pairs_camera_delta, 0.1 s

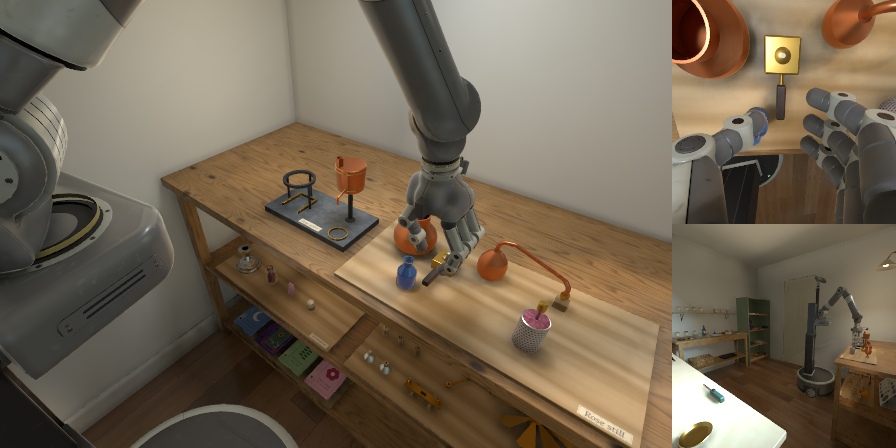R 194 49 702, 14 77 62, 73 34 -59, 41, tips 0 -33 176, 30 31 178, 0 31 178, -30 31 178. Camera 572, -1 -80 -60

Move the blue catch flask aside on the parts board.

position x=-7 y=-1 z=-1 rotation rx=+1.9 ry=+1.8 rz=-0.7 grip=+19 thumb thumb_x=+0 thumb_y=-13 thumb_z=+0 index index_x=+0 index_y=+13 index_z=+0 middle middle_x=+0 middle_y=+13 middle_z=+0 ring ring_x=+0 ring_y=+13 ring_z=+0
